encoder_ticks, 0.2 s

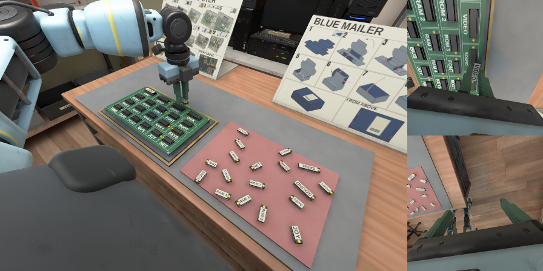R joints 152 57 -86 102 -65 115 -128, 436 -317 283, 0 0 -100, 0 -100 0, 110. L joints 142 63 -112 93 100 -87 107, 524 416 77, 0 0 -100, 98 -20 0, 15. Torso joints 368. Base. Head 39 46. Camera 190 51 409, 53 44 -73, 63 -77 0
3774,2695,1068,3213,1313,3358,590,110,3666,2760,769,3105,3187,1054,3264,15,368,0,0,2048,2495,2577

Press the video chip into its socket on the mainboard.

3772,2696,1067,3214,1311,3357,590,110,3661,2805,757,3049,3173,1054,3240,9,369,0,0,2048,2494,2576
